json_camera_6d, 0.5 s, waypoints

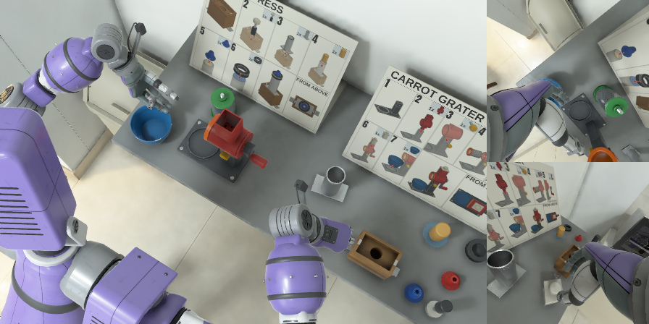R 199 162 1251, 0 14 99, 96 27 -4, 42, tips 15 18 124, 24 75 125, 6 75 125, -10 40 66. L -188 -153 1364, 78 60 17, 33 -15 -93, 88, tips 15 4 124, 24 -98 125, 7 -98 126, -10 -41 66. Base. Camera 1369, -1 -34 -94
{"right": {"position": [0.199, 0.162, 1.251], "rotation": [0.277, -0.951, 0.134, 0.961, 0.275, -0.037], "gripper": 0.042, "thumb": [0.015, 0.018, 0.124], "index": [0.024, 0.075, 0.125], "middle": [0.006, 0.075, 0.125], "ring": [-0.010, 0.040, 0.066]}, "left": {"position": [-0.188, -0.153, 1.364], "rotation": [0.535, -0.784, 0.316, 0.326, -0.154, -0.933], "gripper": 0.088, "thumb": [0.015, 0.004, 0.124], "index": [0.024, -0.098, 0.125], "middle": [0.007, -0.098, 0.126], "ring": [-0.010, -0.041, 0.066]}, "base": [0.000, 0.000, 0.000]}

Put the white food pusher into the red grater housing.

{"right": {"position": [0.199, 0.162, 1.251], "rotation": [0.277, -0.951, 0.134, 0.961, 0.275, -0.037], "gripper": 0.042, "thumb": [0.015, 0.018, 0.124], "index": [0.024, 0.076, 0.125], "middle": [0.006, 0.076, 0.125], "ring": [-0.010, 0.040, 0.067]}, "left": {"position": [-0.254, -0.177, 1.391], "rotation": [0.712, -0.698, -0.079, 0.317, 0.420, -0.851], "gripper": 0.089, "thumb": [0.015, 0.004, 0.124], "index": [0.024, -0.098, 0.125], "middle": [0.007, -0.099, 0.126], "ring": [-0.010, -0.041, 0.066]}, "base": [0.000, 0.000, 0.000]}
